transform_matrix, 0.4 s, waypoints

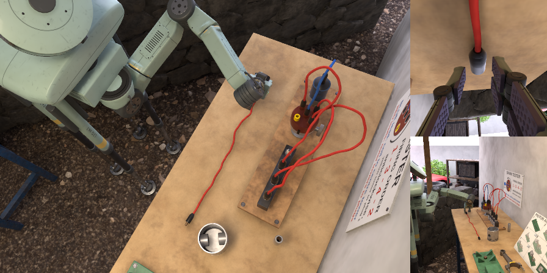R 616 327 44, -7 68 -73, -100 -1 9, 32. Camera 860 -307 1145, -28 28 -92, 87 48 -11
matrix: -0.056 -0.996 -0.069 0.616 -0.736 -0.005 0.677 0.327 -0.675 0.088 -0.733 0.044; gripper: 0.032

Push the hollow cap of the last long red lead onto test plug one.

matrix: -0.050 -0.996 -0.068 0.615 -0.735 -0.010 0.678 0.327 -0.676 0.084 -0.732 0.027
